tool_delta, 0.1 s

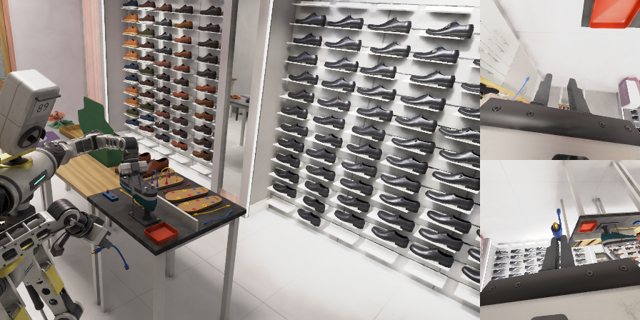R -345 652 901, 29 78 55, -89 0 46, 5. L -361 678 1312, 33 79 -52, 85 0 53, 29. Base. Camera 944, 3 36 93, 100 -10 0

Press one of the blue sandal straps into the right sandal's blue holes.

R500500500500500500496 L500500500 B501500497
